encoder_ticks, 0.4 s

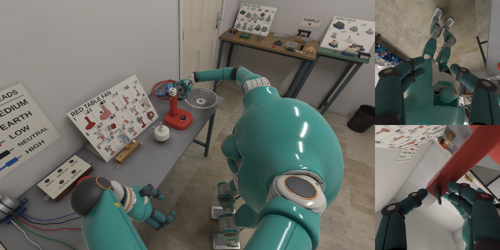R joints 2 75 3 73 -6 80 -64, 415 -461 173, 48 88 1, -63 35 -70, 37, tips 0 -27 146, 12 26 146, -12 27 146. L joints 108 78 -79 101 -45 99 -9, 384 220 257, -50 -24 -83, 51 -86 -6, 46, tips 0 32 145, 12 -31 147, -12 -31 147. Torso joints 432. Base. Camera 318 407 796, 2 -70 -71, -100 -5 2
2069,2898,2078,2876,1980,2960,1323,37,0,-27,146,12,26,146,-12,27,146,3273,2935,1155,3194,1538,3172,1941,46,0,32,145,12,-31,147,-12,-31,147,432,0,0,2048

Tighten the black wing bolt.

2067,2877,2106,2880,1953,2957,1235,24,0,-20,146,12,20,146,-12,21,146,3273,2935,1154,3193,1538,3172,1941,47,0,33,145,12,-31,147,-12,-32,147,432,0,0,2048
